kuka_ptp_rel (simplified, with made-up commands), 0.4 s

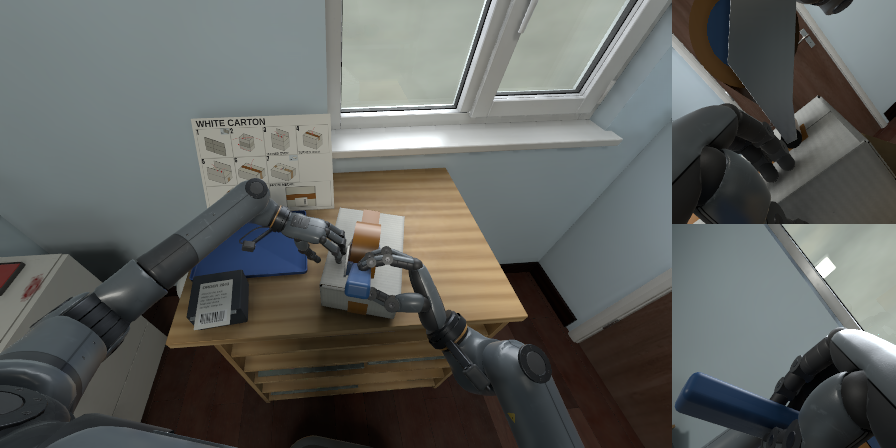R joints -26 23 -17 137 115 -32 -26, 373 4 290, 4 100 1, 85 -3 52, 17, tips 15 28 124, 25 59 124, 6 63 125, -15 69 122. L joints 26 42 -28 90 106 -69 -73, 525 100 107, -1 -43 -90, 3 90 -43, 45, tips 16 -16 124, 26 -77 125, 6 -78 125, -15 -78 121. Torso joints 778. Base. Camera 126 12 681, 66 11 -74, 16 -99 0

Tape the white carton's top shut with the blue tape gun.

R: PTP_REL {A1 -5.55, A2 -2.35, A3 0.32, A4 1.17, A5 2.43, A6 -4.53, A7 -7.24}
R: GRIP(1.6)
L: PTP_REL {A1 0.02, A2 -0.02, A3 0.00, A4 -0.05, A5 0.01, A6 -0.02, A7 -0.03}
L: GRIP(43.2)
